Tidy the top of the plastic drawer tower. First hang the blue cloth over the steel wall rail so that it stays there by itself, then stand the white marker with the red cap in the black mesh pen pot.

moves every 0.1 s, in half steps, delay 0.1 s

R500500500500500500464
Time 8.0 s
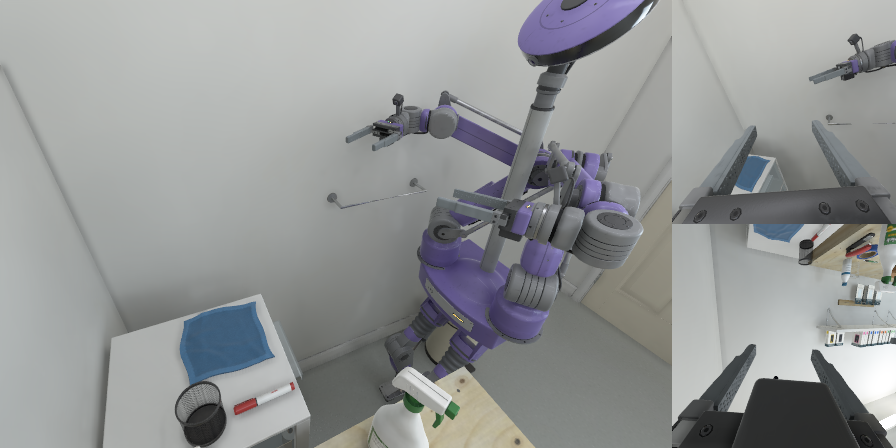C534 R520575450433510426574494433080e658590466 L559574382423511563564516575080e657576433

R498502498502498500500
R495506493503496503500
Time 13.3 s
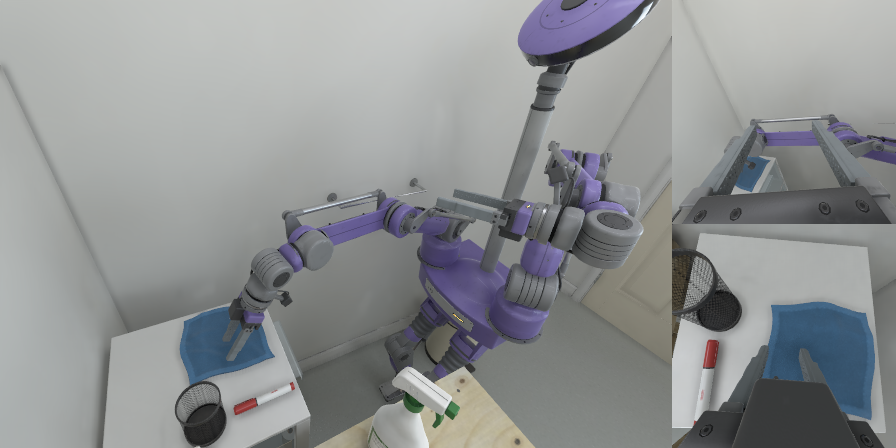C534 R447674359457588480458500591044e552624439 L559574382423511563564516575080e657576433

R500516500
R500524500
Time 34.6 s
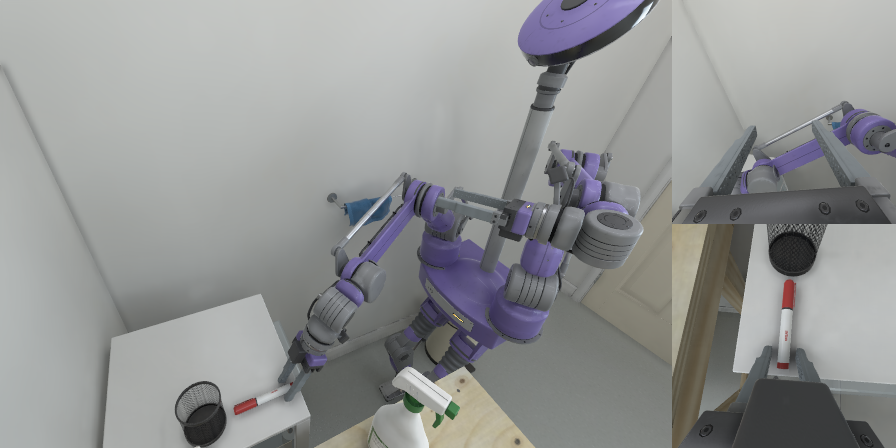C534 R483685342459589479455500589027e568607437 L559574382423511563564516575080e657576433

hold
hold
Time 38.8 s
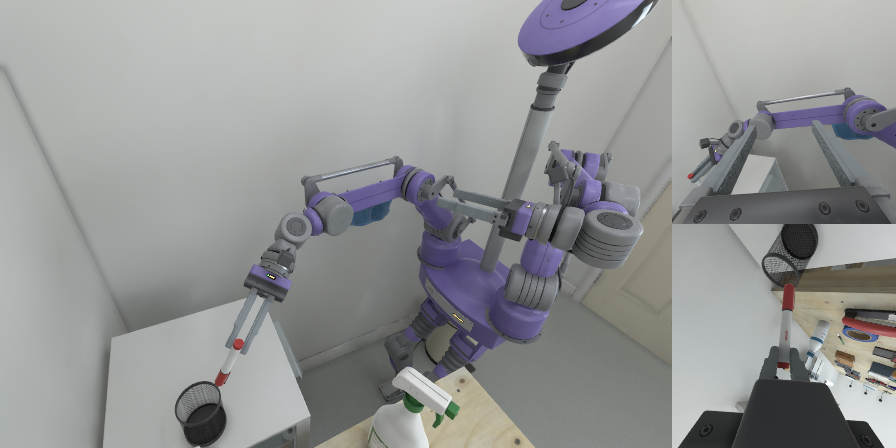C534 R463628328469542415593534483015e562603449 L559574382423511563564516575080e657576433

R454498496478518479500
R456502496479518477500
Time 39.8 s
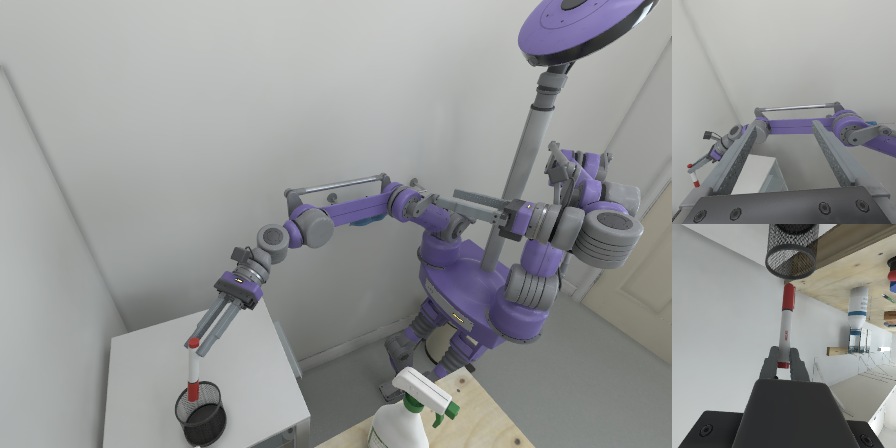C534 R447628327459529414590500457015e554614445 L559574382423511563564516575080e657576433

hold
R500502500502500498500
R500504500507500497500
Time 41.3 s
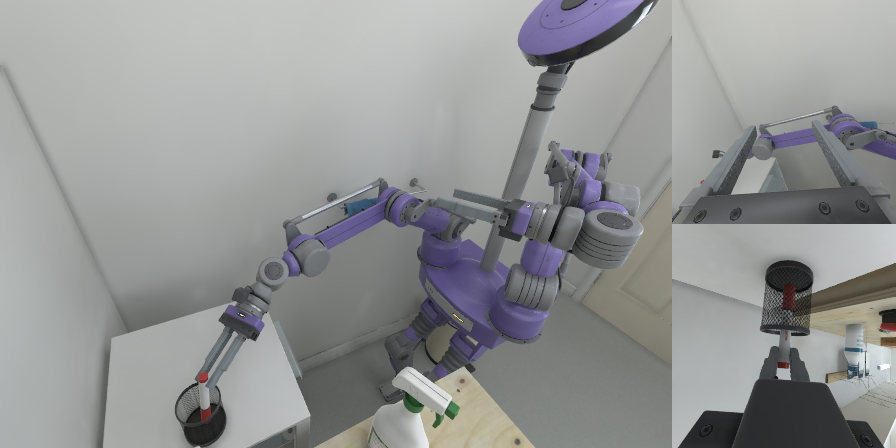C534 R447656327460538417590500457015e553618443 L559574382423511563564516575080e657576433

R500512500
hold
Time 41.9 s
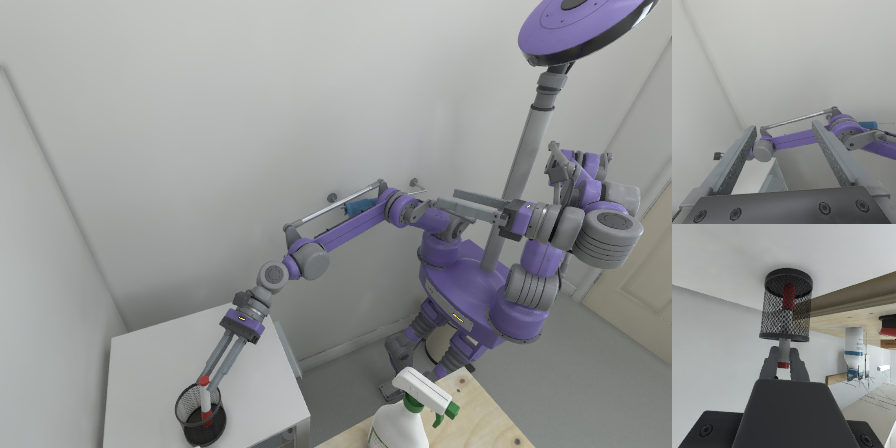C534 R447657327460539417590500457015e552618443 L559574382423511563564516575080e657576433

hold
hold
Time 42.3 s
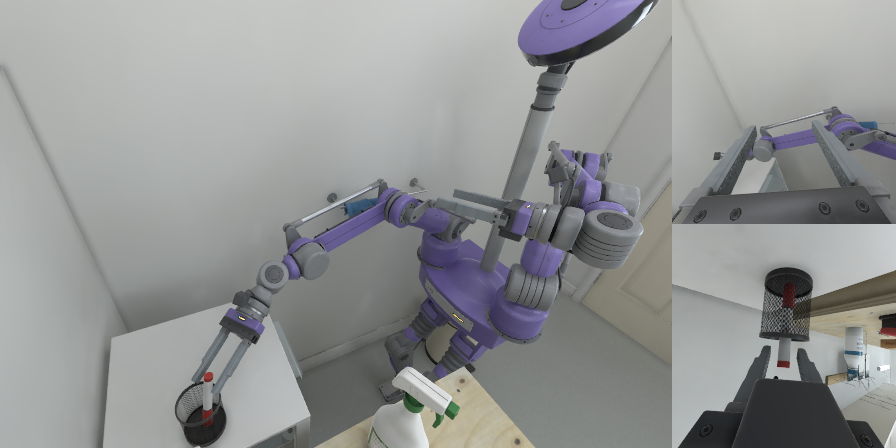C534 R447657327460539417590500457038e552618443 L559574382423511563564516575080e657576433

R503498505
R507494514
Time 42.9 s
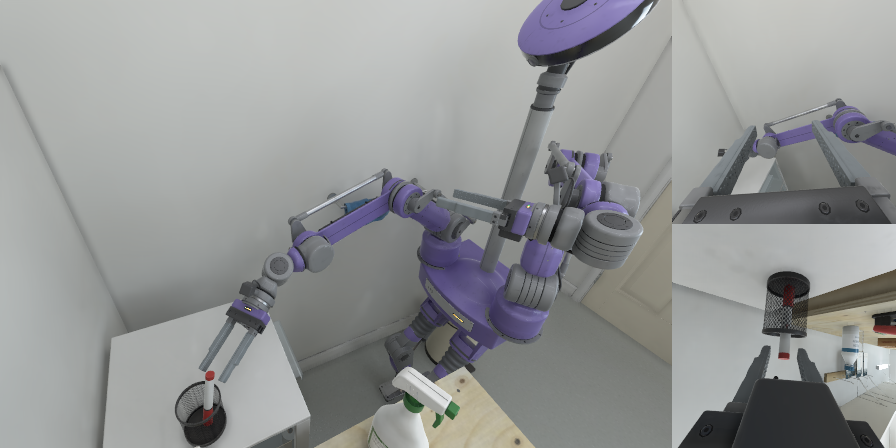C534 R450654334460538417590500457038e556610448 L559574382423511563564516575080e657576433

R532440567
R528442558
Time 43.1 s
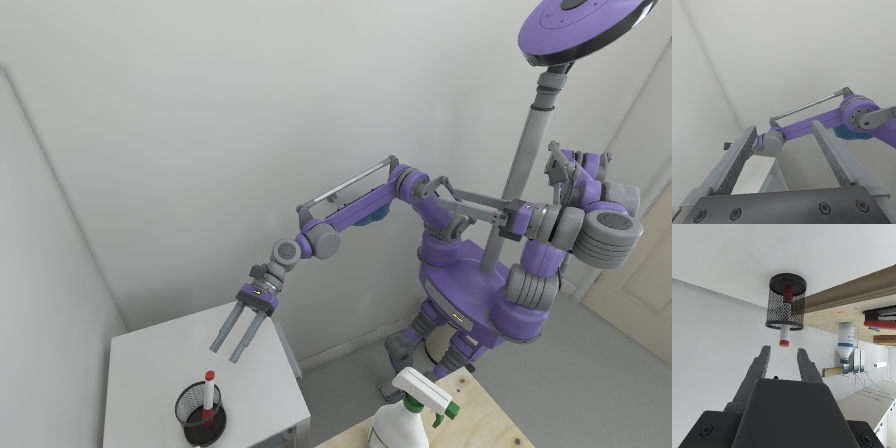C534 R454647343460538417590500457038e563598456 L559574382423511563564516575080e657576433

R521452544
R512468527
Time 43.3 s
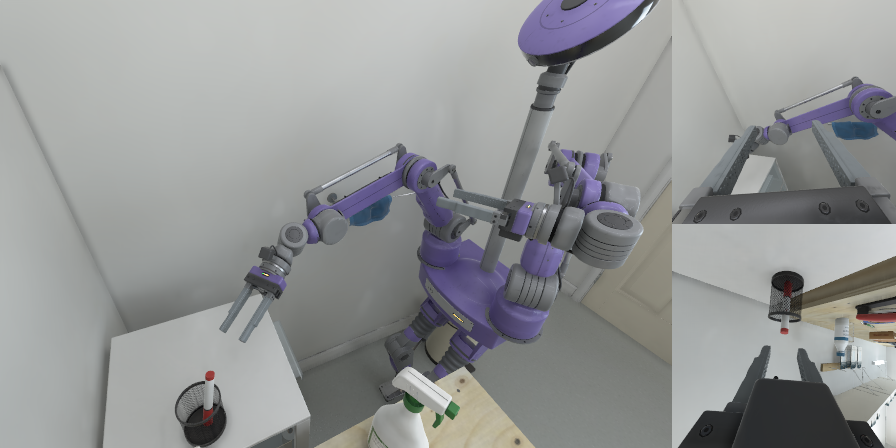C534 R457642348460538417590500457038e565595458 L559574382423511563564516575080e657576433

R507484514
R503494505
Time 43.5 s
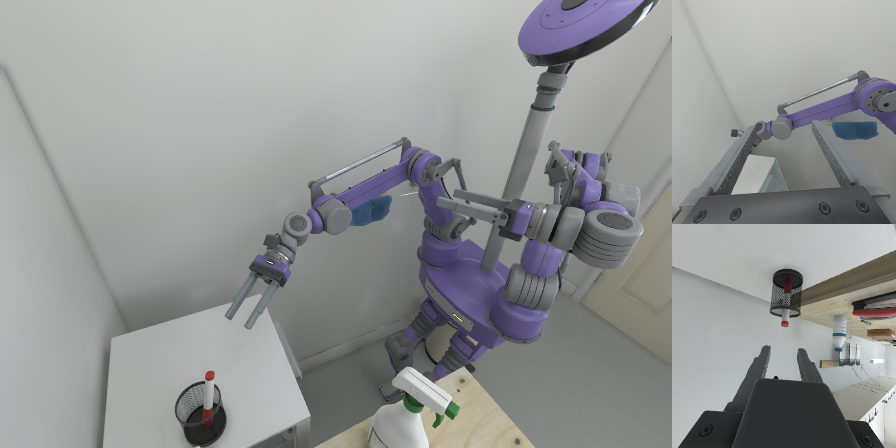C534 R459638352460539417590500457038e568591461 L559574382423511563564516575080e657576433

hold
hold
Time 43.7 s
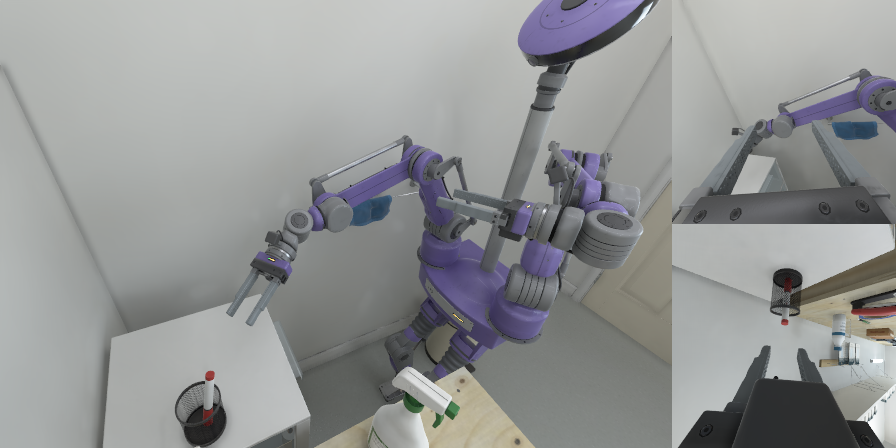C534 R459637352460539417590500457038e568591461 L559574382423511563564516575080e657576433

R498500500
hold
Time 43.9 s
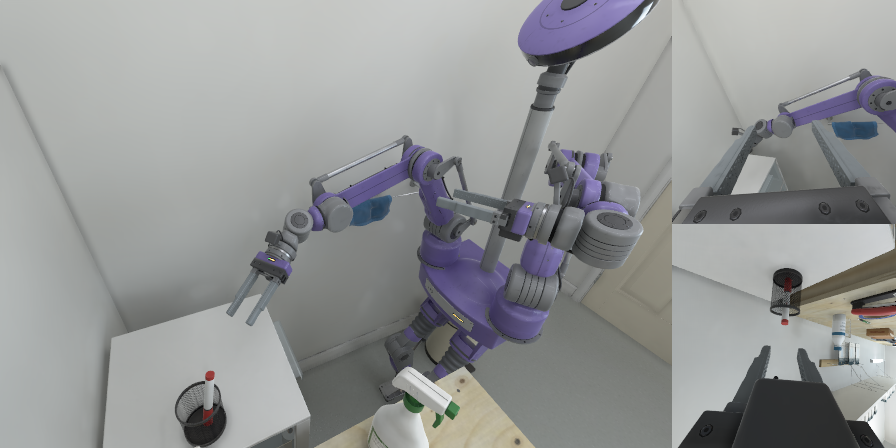C534 R459637352460539417590500457038e568591461 L559574382423511563564516575080e657576433

hold
hold
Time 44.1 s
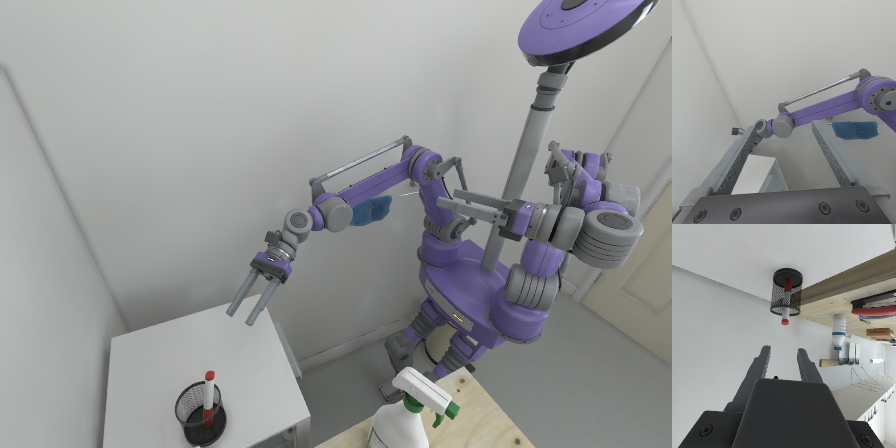C534 R459637352460539417590500457038e568591461 L559574382423511563564516575080e657576433

hold
hold
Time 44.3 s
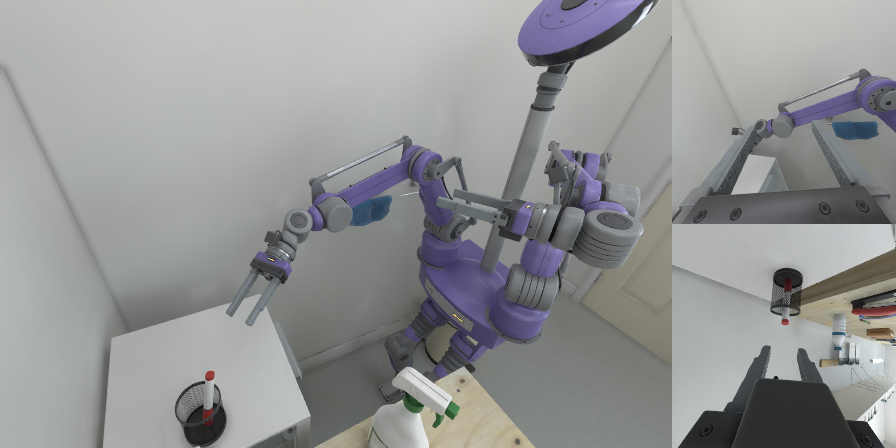C534 R459637352460539417590500457038e568591461 L559574382423511563564516575080e657576433

done
